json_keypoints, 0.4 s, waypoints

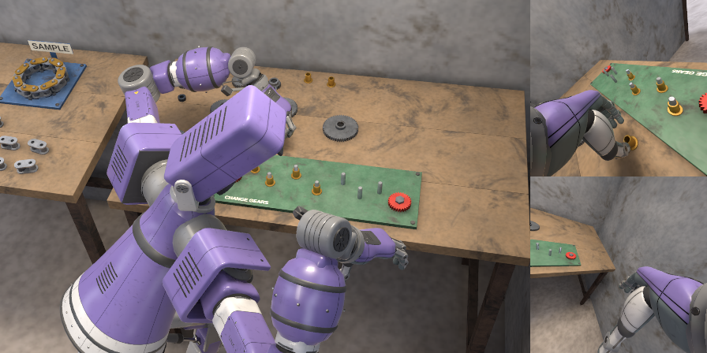R 320 -364 307, 0 0 -100, 100 0 0, 96, tips 15 -12 123, 21 106 124, 4 106 125, -13 107 122. L 457 280 59, 0 0 -100, -48 88 0, 36, tips 15 -22 124, 24 -72 126, 6 -73 125, -10 -41 66. Base. Camera -134 -956 1390, 27 61 -74, 88 -47 -6
{"right": {"points": [320.0, -364.2, 426.7, 262.1, -364.1, 306.7, 378.1, -364.0, 306.8], "thumb": [14.9, -12.0, 123.1], "index": [21.1, 105.6, 124.2], "middle": [3.9, 106.3, 125.3], "ring": [-12.5, 106.7, 121.6]}, "left": {"points": [456.9, 280.3, 179.1, 443.6, 304.3, 59.0, 470.2, 255.2, 59.2], "thumb": [15.0, -21.6, 124.1], "index": [23.6, -72.3, 125.6], "middle": [5.8, -72.6, 125.1], "ring": [-9.8, -40.6, 65.9]}, "base": [0.0, 0.0, 0.000]}

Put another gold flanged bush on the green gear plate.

{"right": {"points": [320.3, -364.0, 426.1, 262.3, -364.0, 306.1, 378.3, -363.9, 306.1]}, "left": {"points": [457.3, 283.5, 172.1, 444.1, 307.7, 52.1, 470.4, 259.2, 52.1], "thumb": [15.3, -21.9, 124.1], "index": [23.5, -71.8, 125.6], "middle": [5.8, -72.7, 125.1], "ring": [-9.8, -40.6, 66.1]}}
